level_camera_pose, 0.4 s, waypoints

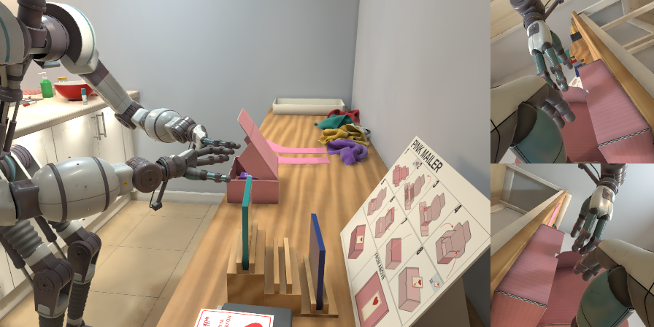R -66 363 1059, 99 11 8, -6 -16 98, 119, tips 22 -14 152, 30 130 153, 6 130 155. L -49 363 1267, 97 11 -20, 18 15 97, 71, tips 21 -12 153, 30 -103 155, 5 -104 154. Base. Camera 476, 0 32 95, 100 1 0
R484591515599511508494484598119t500500500i500500500m500500500 L488591567597511480518515597071t500500500i500500500m500500500 B500500500

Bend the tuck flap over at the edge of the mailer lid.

R476583497599510508494484598119m501500500 L485583584597511480518515597072t500501500 B501500500
